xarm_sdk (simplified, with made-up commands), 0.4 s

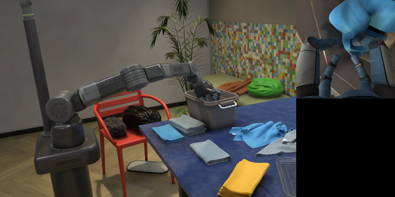R 785 151 859, 55 14 -82, -72 59 -38, 45, tips 0 -31 147, 31 0 147, 0 31 146, -31 0 147. Camera 44 -1432 1400, 23 93 -27, 96 -26 -10
arm.set_servo_cartesian([784.9, 151.4, 858.8, -155.3, 25.1, -118.2])
arm.set_gripper_position(257)
arm.move_thumb(0.0, -30.7, 146.5)
arm.move_index(30.6, 0.2, 146.7)
arm.move_middle(0.1, 30.7, 146.4)
arm.move_ring(-31.2, 0.3, 146.7)

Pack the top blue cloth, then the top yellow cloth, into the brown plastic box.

arm.set_servo_cartesian([771.6, 140.3, 946.4, -152.2, 24.6, -117.4])
arm.set_gripper_position(396)
arm.move_thumb(0.0, -45.2, 146.5)
arm.move_index(45.0, 0.2, 146.7)
arm.move_middle(0.1, 45.1, 146.4)
arm.move_ring(-44.5, 0.3, 146.6)
